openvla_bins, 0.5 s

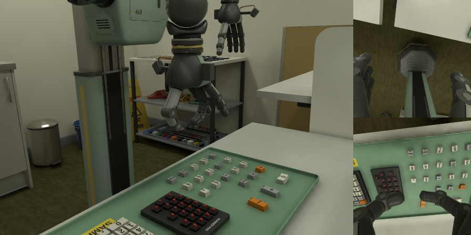R 24 20 600, 2 96 28, 65 -23 72, 22, tips 0 -21 129, 23 102 129, 0 19 130, -23 102 129. L 178 -235 1015, 2 96 27, -53 24 -81, 126, tips 0 76 145, 23 -74 147, 0 -74 147, -23 -74 147. Base. Camera 327, -2 -96 -27

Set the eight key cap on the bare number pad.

128 204 154 128 130 128 46 128 128 128 128 128 128 128 128 128 128 128 128 128 128 128 128 128 128 255 128 128 128 128 128 128 128 128 128 128 128 128 128 128 128
